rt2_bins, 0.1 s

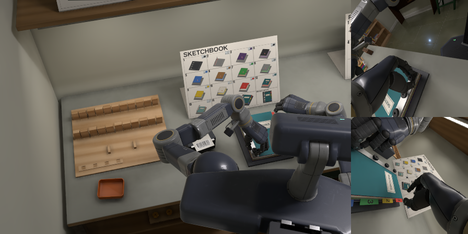R 659 27 97, 38 41 -83, 4 89 46, 9, tips 15 30 124, 15 64 126, 6 44 74, -10 40 66, -21 39 60. L 479 109 62, 0 1 -100, 22 97 1, 17, tips 14 -31 124, 24 -62 125, 6 -64 125, -10 -43 56, -22 -41 51. Base. Camera -494 141 1422, 61 18 -77, 23 -97 -4

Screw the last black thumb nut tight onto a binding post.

0 128 128 128 128 128 128 231 128 128 128 128 128 128 128 128 128 128 128 128 128 128 128 128 128 128 128 129 168 202 128 128 128 128 128 128 128 128 128 128 128 128 128 128 128 128 128 128
